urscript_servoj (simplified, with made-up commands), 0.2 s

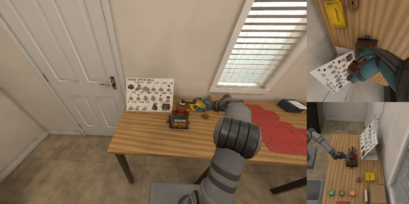R joints 12 25 -23 90 69 71 77, 578 -92 230, 72 69 3, 0 4 -100, 55, tips 13 6 105, 20 74 106, 6 74 106. Torso joints 538. Base. Camera 26 164 662, 78 5 -63, 6 -100 0
servoj([0.2036, 0.4382, -0.4100, 1.5770, 1.2113, 1.2401, 1.3379])
rq_move(80)
set_thumb([0.013, 0.006, 0.105])
set_index([0.020, 0.074, 0.106])
set_middle([0.006, 0.074, 0.106])
set_torso([0.538])
set_base([0.000, 0.000, 0.0000])

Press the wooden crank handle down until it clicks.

servoj([0.1903, 0.4452, -0.4023, 1.5667, 1.2155, 1.2220, 1.3518])
rq_move(95)
set_thumb([0.013, 0.007, 0.105])
set_index([0.020, 0.075, 0.106])
set_middle([0.005, 0.073, 0.106])
set_base([0.000, 0.000, -0.0001])
